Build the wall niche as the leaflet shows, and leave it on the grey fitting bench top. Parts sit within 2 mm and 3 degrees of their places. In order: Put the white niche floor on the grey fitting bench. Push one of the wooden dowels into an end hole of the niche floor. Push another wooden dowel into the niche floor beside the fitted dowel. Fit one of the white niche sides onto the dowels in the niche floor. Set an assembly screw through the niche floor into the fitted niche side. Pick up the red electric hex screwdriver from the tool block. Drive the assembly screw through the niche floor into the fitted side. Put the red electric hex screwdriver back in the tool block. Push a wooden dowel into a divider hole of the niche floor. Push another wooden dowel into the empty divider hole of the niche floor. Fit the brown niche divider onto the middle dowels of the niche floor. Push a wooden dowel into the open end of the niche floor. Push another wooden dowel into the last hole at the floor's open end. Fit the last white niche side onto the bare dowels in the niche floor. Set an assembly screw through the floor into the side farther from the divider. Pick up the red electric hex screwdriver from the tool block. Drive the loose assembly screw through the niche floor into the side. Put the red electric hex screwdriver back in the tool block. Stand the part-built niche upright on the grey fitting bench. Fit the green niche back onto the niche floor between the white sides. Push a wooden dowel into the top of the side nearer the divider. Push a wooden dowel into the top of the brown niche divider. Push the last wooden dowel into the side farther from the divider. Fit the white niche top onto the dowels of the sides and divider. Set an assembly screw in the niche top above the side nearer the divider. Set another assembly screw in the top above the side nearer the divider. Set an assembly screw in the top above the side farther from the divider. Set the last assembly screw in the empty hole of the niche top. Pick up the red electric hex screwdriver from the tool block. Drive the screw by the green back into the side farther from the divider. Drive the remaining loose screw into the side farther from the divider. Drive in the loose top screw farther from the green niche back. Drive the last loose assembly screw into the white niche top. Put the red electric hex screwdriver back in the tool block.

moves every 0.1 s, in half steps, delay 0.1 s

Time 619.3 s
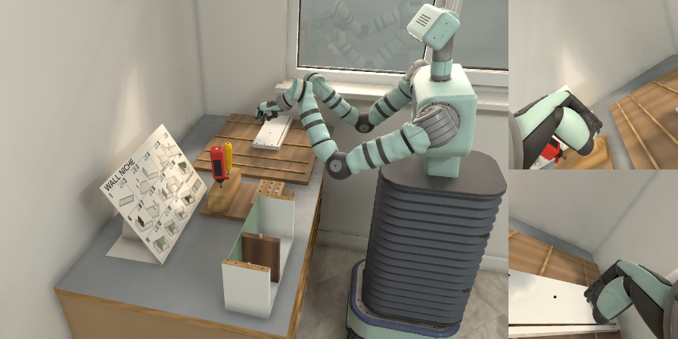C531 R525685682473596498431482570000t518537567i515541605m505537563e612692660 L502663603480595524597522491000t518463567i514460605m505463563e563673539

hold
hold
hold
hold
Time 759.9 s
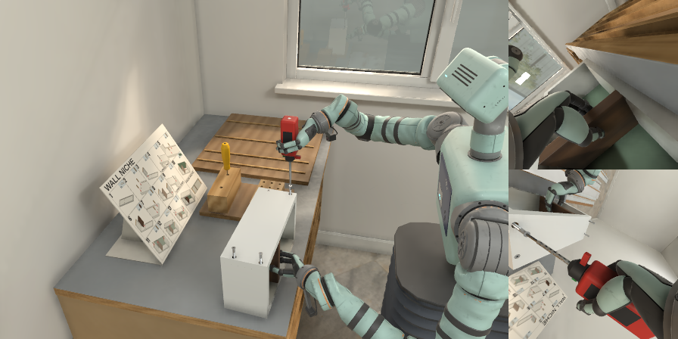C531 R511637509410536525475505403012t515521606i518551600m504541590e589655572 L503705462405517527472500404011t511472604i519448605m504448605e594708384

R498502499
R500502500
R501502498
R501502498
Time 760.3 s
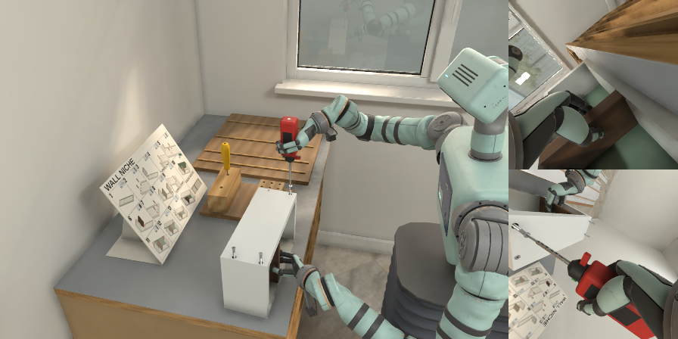C531 R511637509410536525475505403012t514521606i518551600m504541590e589655572 L503705462405517527472500404011t511472604i519448605m504448605e594708384

R501502498
R502504499
R502504501
hold
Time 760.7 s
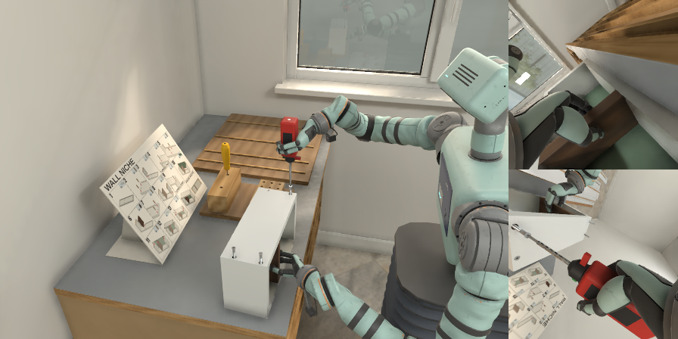C531 R511638508410536525475505403012t514521606i518551600m504541590e589655572 L503705462405517527472500404011t511472604i519448605m504448605e594708384

R499506502
R501506502
R502506501 Lt510458472
R500506500
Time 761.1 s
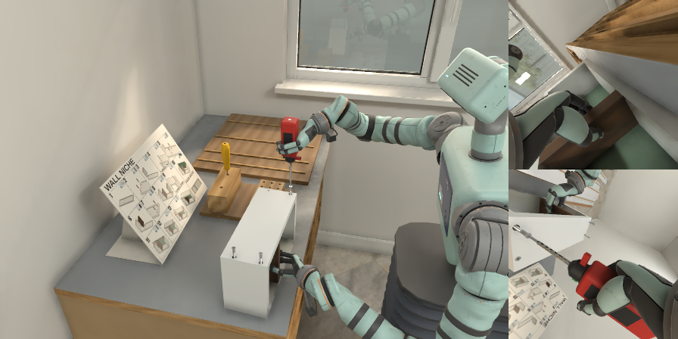C531 R511638509410536524476505403012t514521606i518551600m504541590e590655572 L503705462405517527472500404011t511472604i519448605m504448605e594708384

R500506500
hold
R499506502
R499506502
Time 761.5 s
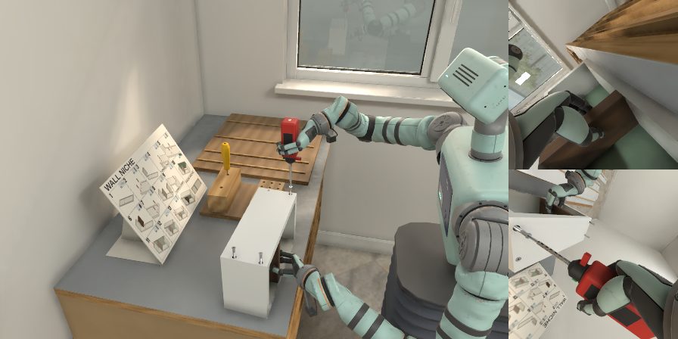C531 R511638509410536524476504403012t514521606i518551600m504541590e590656572 L503704462405517527472500404011t511472604i519448605m504448605e594708384

hold
R500506500
hold
hold
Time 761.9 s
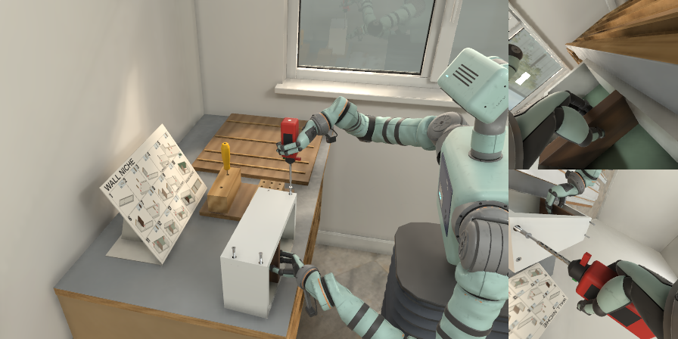C531 R511638509410536524476504403012t514521606i518551600m504541590e590656572 L503704462405517527472500404011t511472604i519448605m504448605e594708384

R499506502
hold
hold
R500506500
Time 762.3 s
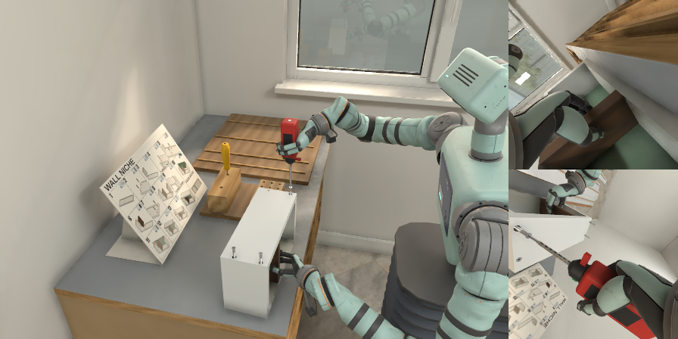C531 R511639509410536524476504403012t514521606i518551600m504541590e590656572 L503704462405517527472500404011t511472604i519448605m504448605e594708384

hold
hold
hold
hold
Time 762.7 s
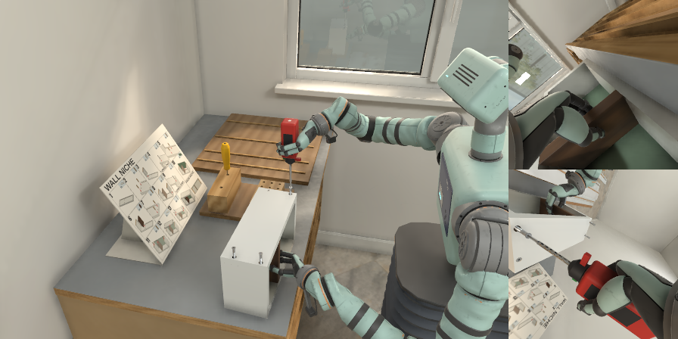C531 R511639509410536524476504403012t514521606i518551600m504541590e590656572 L503704462405517527472500404011t511472604i519448605m504448605e594708384

hold
hold
hold
R501506502
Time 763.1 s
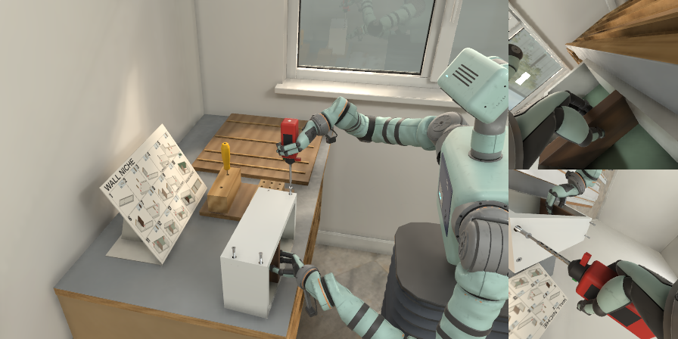C531 R511639509410536524476504403012t514521606i518551600m504541590e590656572 L503704462405517527472500404011t511472604i519448605m504448605e594708384

hold
R499508502504502501500
hold
hold
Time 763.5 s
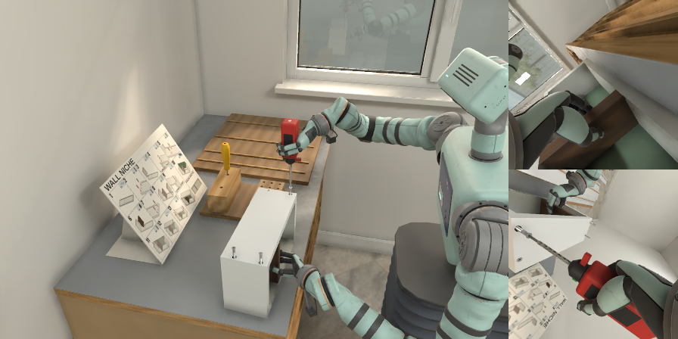C531 R511639509410536524476505403012t514521606i518551600m504541590e590656572 L503704462405517527472500404011t511472604i519448605m504448605e594708384

R499510502
hold
hold
R499510504
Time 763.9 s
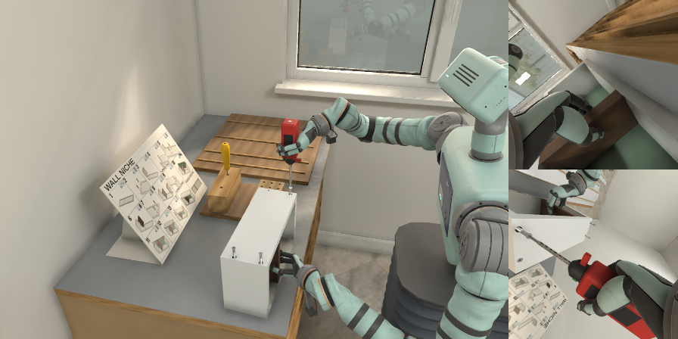C531 R511639509410536524476505403012t514521606i517551600m504541590e590656572 L503704462405517527472500404011t511472604i519448605m504448605e594708384

hold
hold
R499508502
R499508502
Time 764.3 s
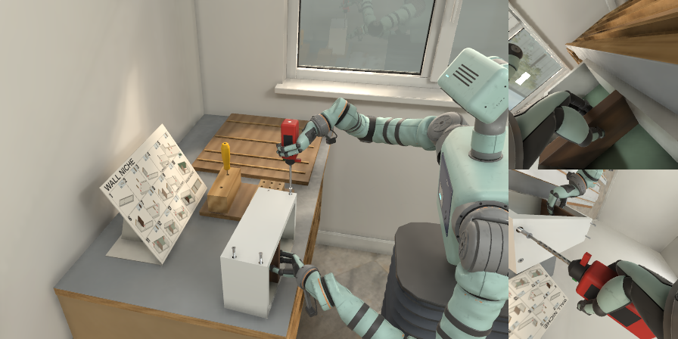C531 R511640509410536524476504403012t514521606i517551600m504541590e591657572 L503704462405517527472500404011t511472604i519448605m504448605e594708384

hold
R499508502
R499510502
hold
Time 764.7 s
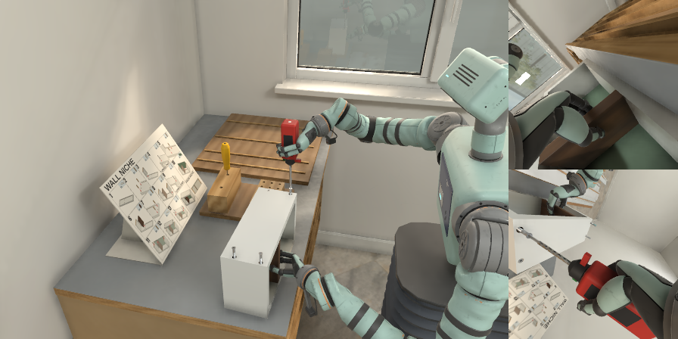C531 R511640509410536524476504403012t514521606i517551600m504541590e591657572 L503704462405517527472500404011t511472604i519448605m504448605e594708384

Lm500522487
hold
R499510502
R499510502
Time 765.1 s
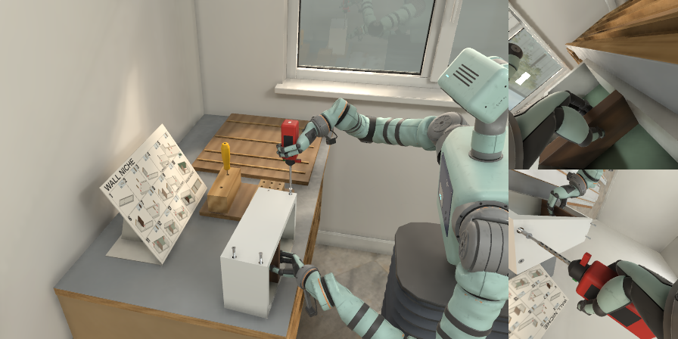C531 R511640509410536524476504403012t514521606i517551600m504541590e591657572 L503704462405517527472500404011t511472604i519448605m505448605e594708384

hold
R499510504
hold
hold
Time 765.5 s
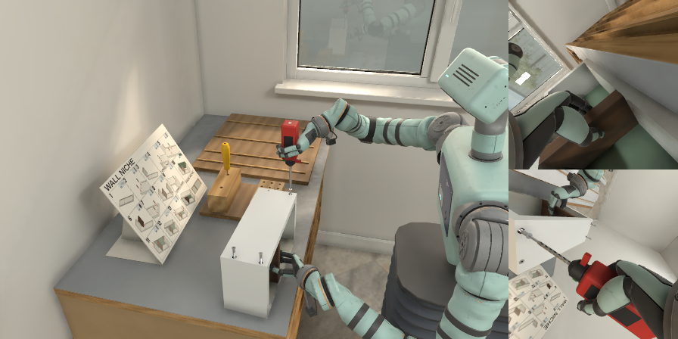C531 R511641509410536523477504403012t514521606i517551600m504541590e591657572 L503704462405517527472500404011t511472604i519448605m505448605e594708384

R499508502
R499508502
hold
R499508502
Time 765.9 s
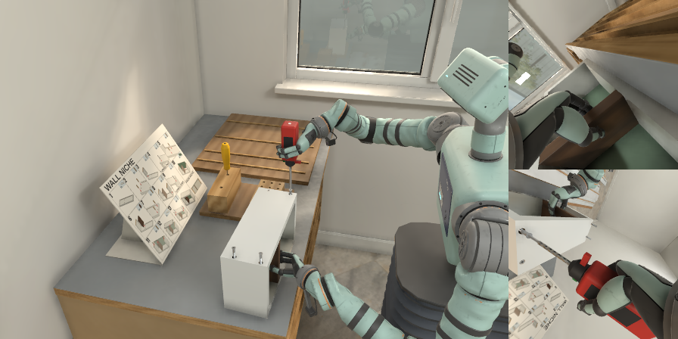C531 R511641509410536523477504403012t514521606i517551600m504541590e591658572 L503704462405517527472500404011t511472604i519448605m505448605e594708384

hold
hold
R501506504
R501506504
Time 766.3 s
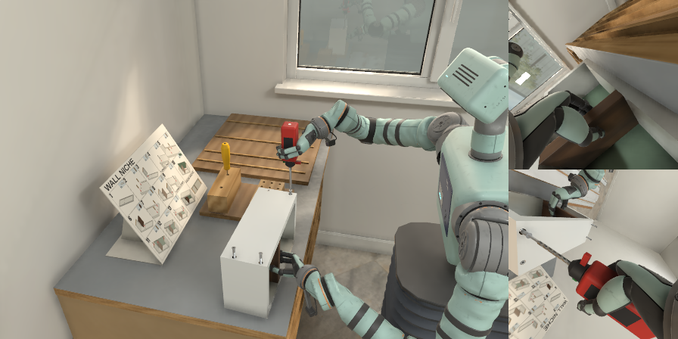C531 R511641509410536523477505403012t514521606i517551600m504541590e591658572 L503704462405517527472500404011t511472604i519448605m505448605e594708384

hold
R499506502
R499506502
hold
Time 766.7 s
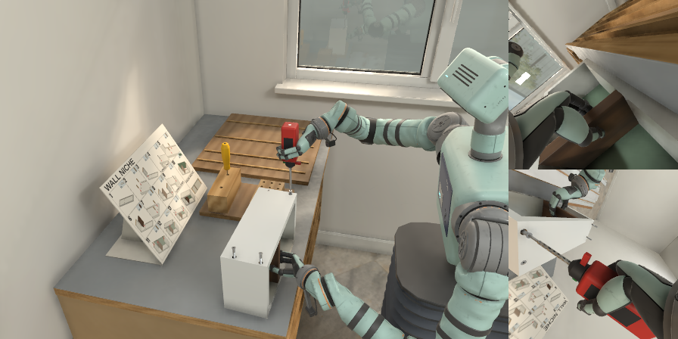C531 R511642509410536523477504403012t514521606i517551600m504541590e592658572 L503704462405517527472500404011t511472604i519448605m505448605e594708384

hold
hold
R499506502
hold
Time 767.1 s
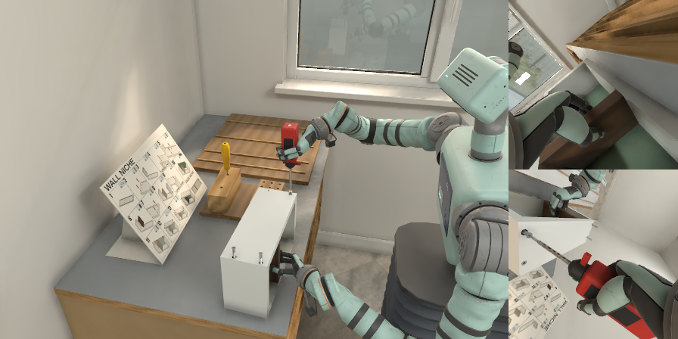C531 R511642509410536523477505403012t514522606i517551600m504541590e592659572 L503704462405517527472500404011t511472604i519448605m505448605e594708384

hold
R501506504
hold
hold
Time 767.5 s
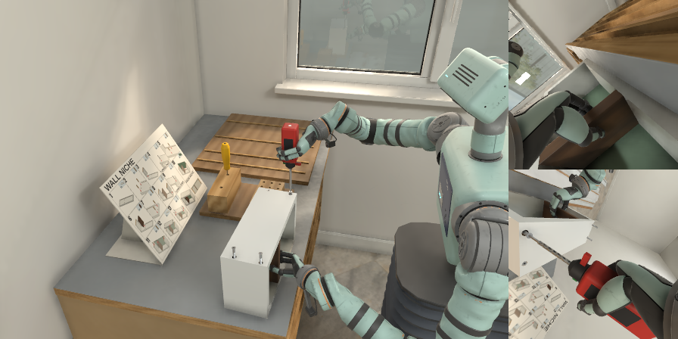C531 R511643509409536523477504403012t514522606i517551600m504541590e592659572 L503704462405517527472500404011t511472604i519448605m505448605e594708384

hold
hold
R499504502
R499504502
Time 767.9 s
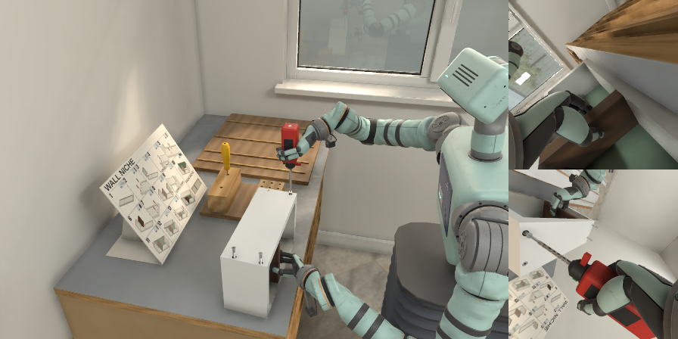C531 R511643509409536523477504403012t514522606i517551600m504541590e592659572 L503704462405517527472500404011t511472604i519448605m505448605e594708384

R499506504504506501500
hold
R499506504
R497506503
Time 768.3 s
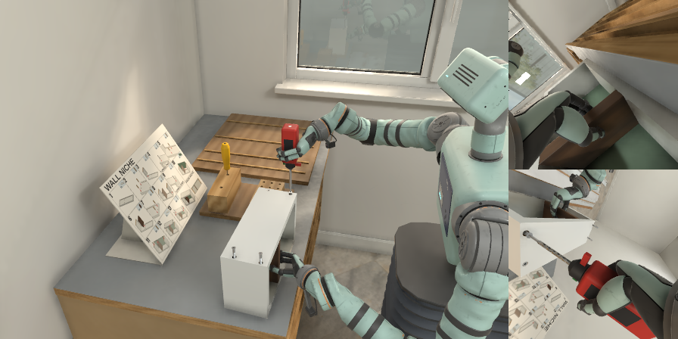C531 R511643509409536523477504403012t514522606i517551600m504541590e592659572 L503704462405517527472500404011t511472604i519448605m505448605e594708384

hold
R499506502506506502500
Re498516493
R499506504
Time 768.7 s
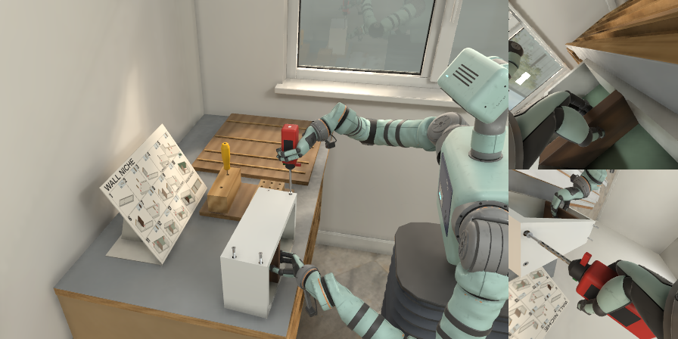C531 R511643508409535523477505403012t514522606i517551600m504541590e592659572 L503704462405517527472500404011t511472604i519448605m505448605e594708384

hold
R499506504
R499506504
hold
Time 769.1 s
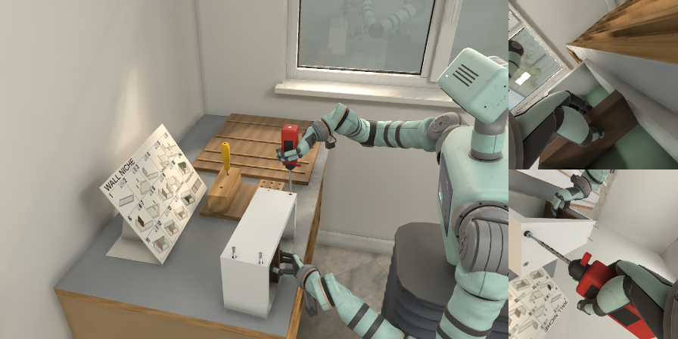C531 R511644508409535523478505403012t514522606i517551600m504541590e592661571 L503704462405517527472500404011t511472604i519448605m505448605e594708384

R498506506
hold
R499506504
hold
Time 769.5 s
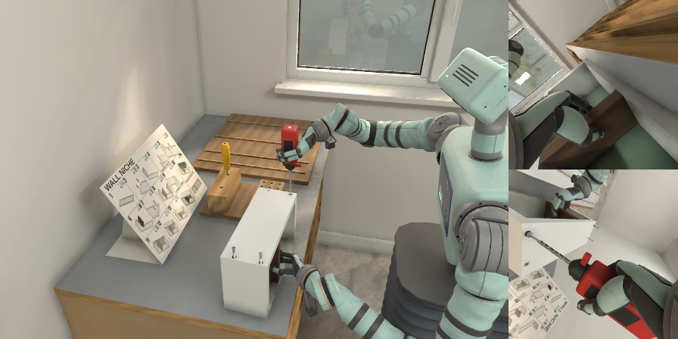C531 R511644509409535523478505403012t514522606i517551600m504541590e592661572 L503704462405517527472500404011t511472604i519448605m505448605e594708384

R499506504504506501500
hold
hold
hold
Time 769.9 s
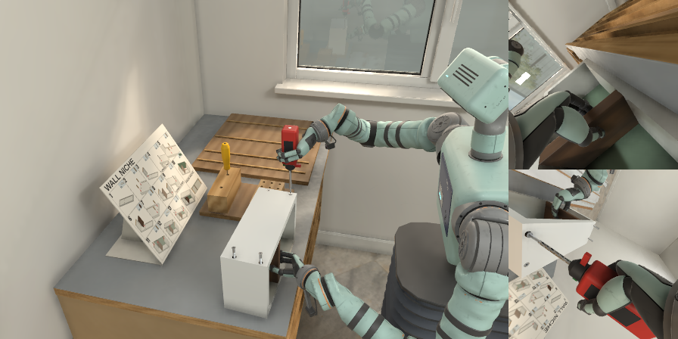C531 R511644508409535522478505403012t514522605i517551600m504541590e593661572 L503704462405517527472500404011t511472604i519448605m505448605e594708384

R499506504
hold
R499506504
hold
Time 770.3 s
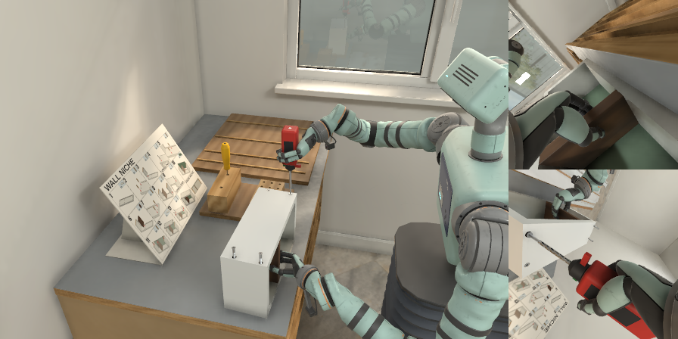C531 R511644508409535522478505403012t514522605i517551600m504541590e593661572 L503704462405517527472500404011t511472604i519448605m505448605e594708384

hold
R497506505
hold
R499506504
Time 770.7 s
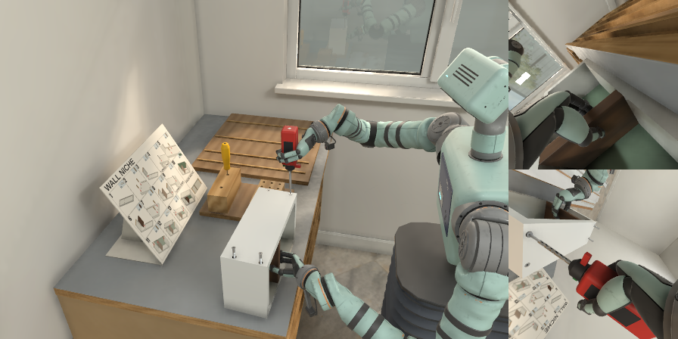C531 R511645509409535522478505403012t514522605i518551600m504541590e593661572 L503704462405517527472500404011t511472604i519448605m505448605e594708384

hold
hold
hold
R498506506
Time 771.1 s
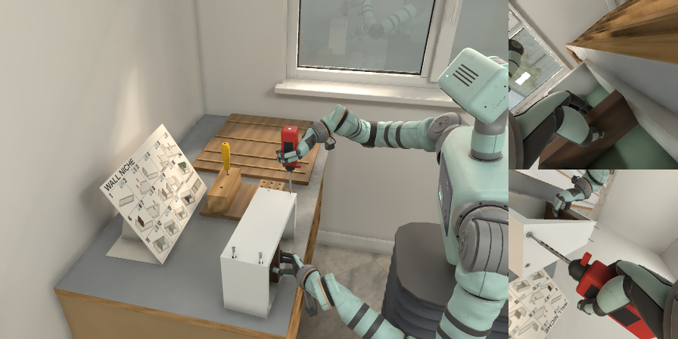C531 R511645509409535522478505403012t514522605i518551600m504541590e593661572 L503704462405517527472500404011t511472604i519448605m505448605e594708384

hold
hold
hold
R499506504
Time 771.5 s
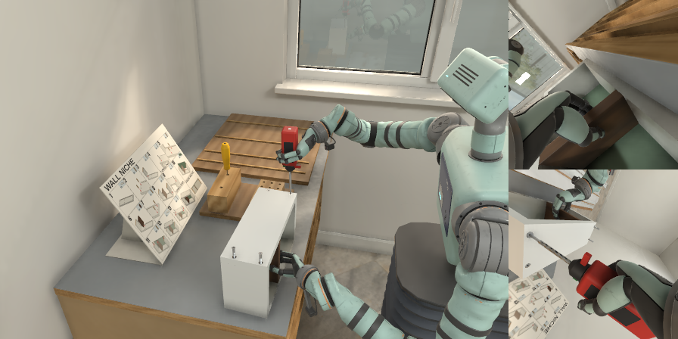C531 R511645509409535521479505402011t514523605i518552600m504541590e593661572 L503704462405517527472500404011t511472604i519448605m505448605e594708384

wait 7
R498508506
hold
hold
hold
hold
R499502504
R499494504 Lt511458471
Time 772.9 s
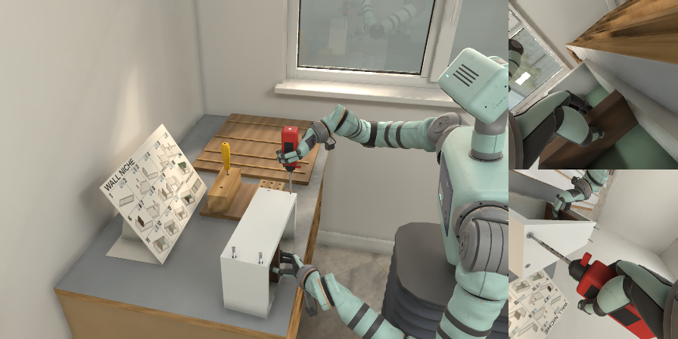C531 R511645508409536521479505402011t514523605i518552600m504541590e593661572 L503704462405517527472500404011t511472604i519448605m505448605e594708384

R499486502
R501474502
R502454501
R501442496
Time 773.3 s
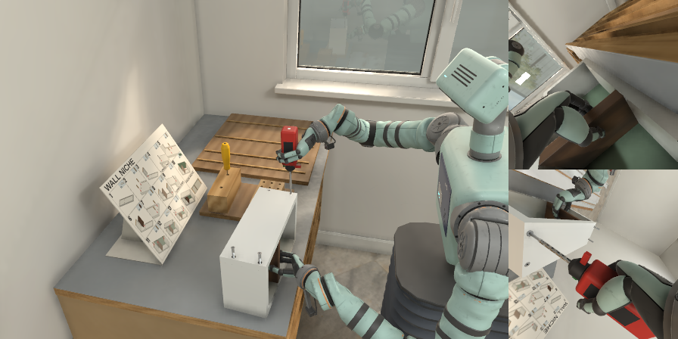C531 R511644508409535522479506402011t516523605i518552600m504541590e592660572 L503704462405517527472500404011t512472604i519448605m505448605e594708384

R494456469502500499500 Lt507458472m499521488
R483476438501492498500
R477486415501488498500
R474490404500484500500e440500439
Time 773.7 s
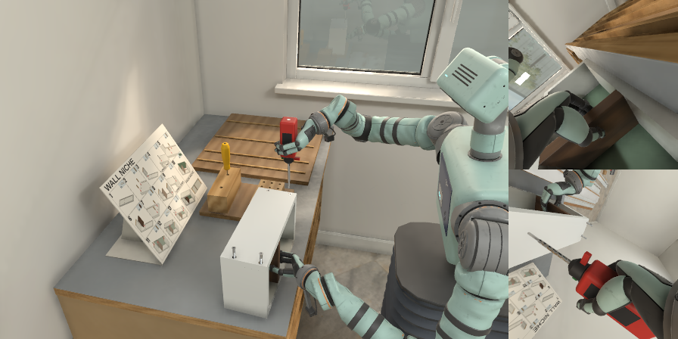C531 R509635502408534521480506402012t516522606i518552600m504541590e584654568 L503704462405517527473500404011t511472604i519448605m505448605e594708384

R475492400498482499500
R475494400498482499500
R474494402498482499500
R474494402498480499500
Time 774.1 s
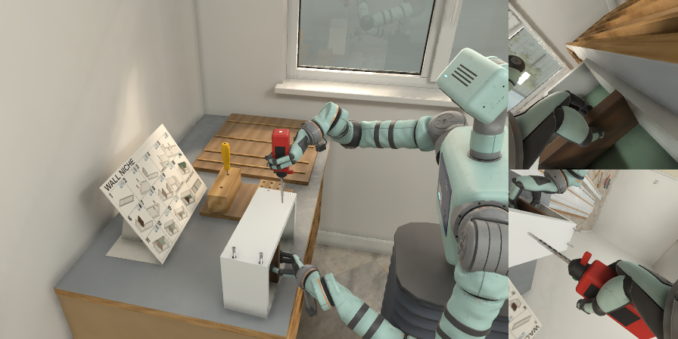C531 R503634480407535510492506401012t516522606i518552600m504541590e572653554 L503704462405517527473500404011t511472604i519448605m505448605e594708384

R475494400500480500500
R475492400500480500500e465492427
R474492402498482499500
R474494404498482499500
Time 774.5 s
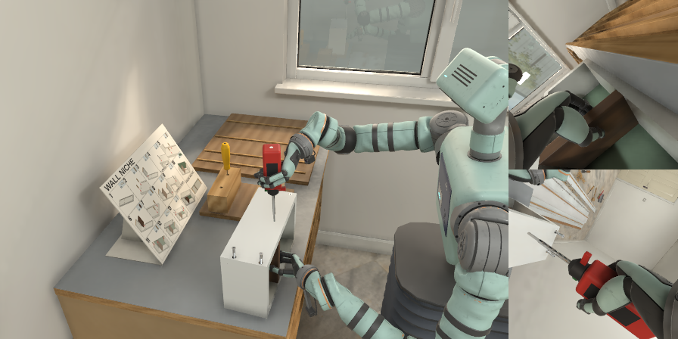C531 R496633458406535496506506400012t516522606i518552600m504541590e563650538 L503704462405517527473500404011t511472604i519448605m505448605e594708384

R476494411498482501500
R481494423498484501500
R488494443498488499500e490474460
R493494465498492499500e492470481
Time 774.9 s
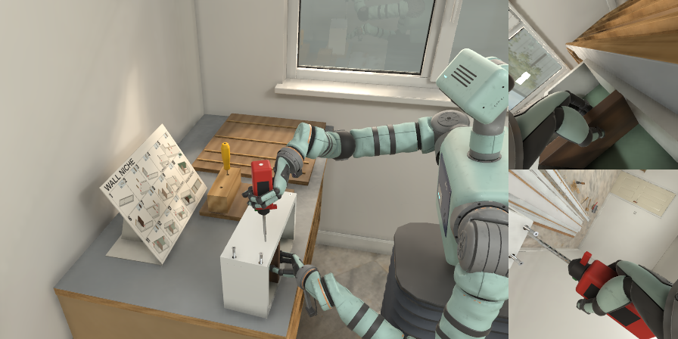C531 R490633438408535484519506402012t516522606i518552600m504541590e558645523 L503704462405517527473500404011t511472604i519448605m505448605e594708384

R496494484e495480495
R501496498
R504496501500500500500
Lt510458472
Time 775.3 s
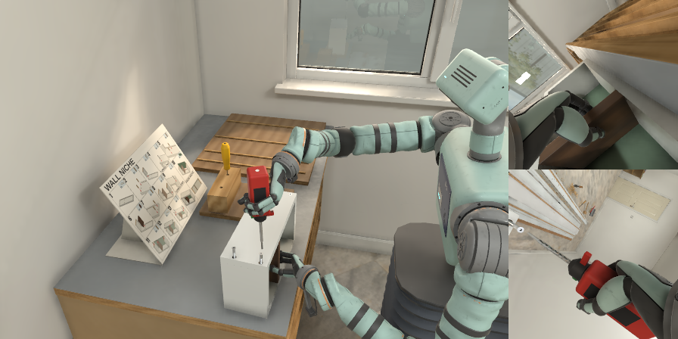C531 R489633433408535481522505403012t516522606i518552600m504541590e557641521 L503704462405517527472500404011t511472604i519448605m505448605e594708384

R502496501
hold
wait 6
R501498502
hold
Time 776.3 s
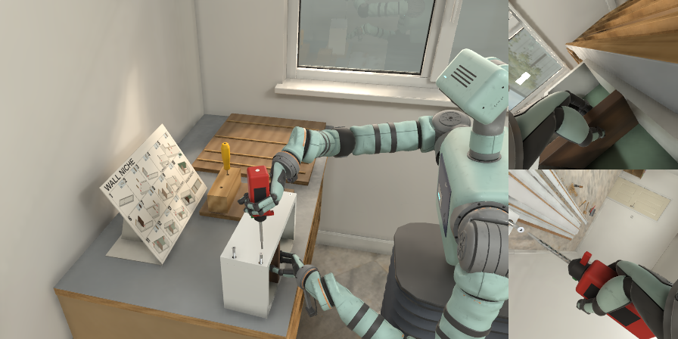C531 R489633433408535481522505403012t516522606i518552600m504541590e557641521 L503704462405517527472500404011t511472604i519448605m505448605e594708384

R504496501
hold
hold
R502504501502500501500
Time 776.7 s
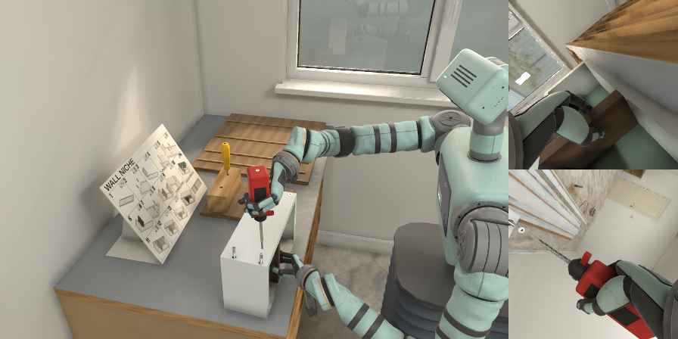C531 R489633433408535481522505403012t516522606i518552600m504541590e557641521 L503704462405517527472500404011t511472604i519448605m505448605e594708384

R502510501
R504510501502500501500
R504506501
R502502501502500499500
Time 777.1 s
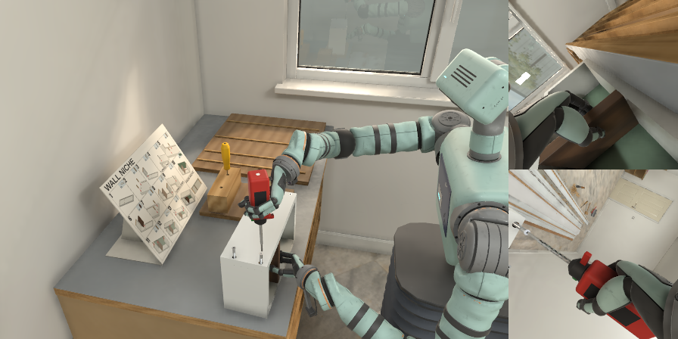C531 R489635433408534482522507403012t516522606i518552600m504541590e557643521 L503704462405517527472500404011t511472604i519448605m505448605e594708384

R500500500
R502500499
R502498499500500500500
R502498499
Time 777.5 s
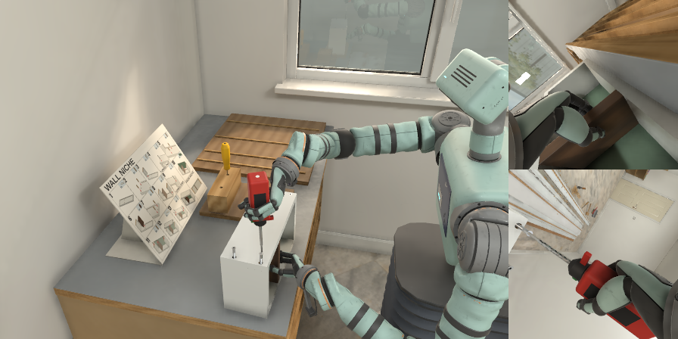C531 R489636433408535482522508403012t516522606i518552600m504541590e557643521 L503704462405517527472500404011t511472604i519448605m505448605e594708384

R500498500
R501498498
R502498499
R502498499
